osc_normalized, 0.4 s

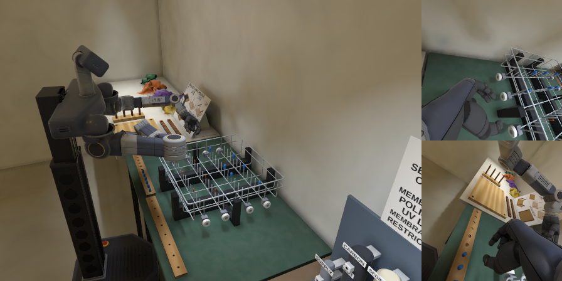R 244 98 158, -1 7 -100, 7 100 6, 10, tips 15 29 124, 15 65 126, 6 43 74, -10 41 66, -21 39 59. L 537 252 171, -16 -87 -47, -90 -6 43, 46, tips 14 -16 124, 23 -77 125, 6 -78 125, -10 -40 66, -22 -39 59. Base. Camera 264 -1349 986, 21 85 -48, 97 -23 0

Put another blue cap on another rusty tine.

[-0.091, 0.069, -0.525, 0.018, -0.011, 0.374, 0.78, 0.000, 0.000, 0.000, 0.000, 0.000, 0.000, 0.000, 0.000, 0.000, 0.000, 0.000, 0.000, 0.000, 0.000, 0.000, 0.001, -0.002, 0.000, 0.000, 0.000, 0.000, 0.04, 0.000, 0.000, 0.000, 0.000, 0.000, 0.000, 0.000, 0.000, 0.000, 0.000, 0.000, 0.000, 0.000, 0.000, 0.000, 0.000, 0.000, 0.000]
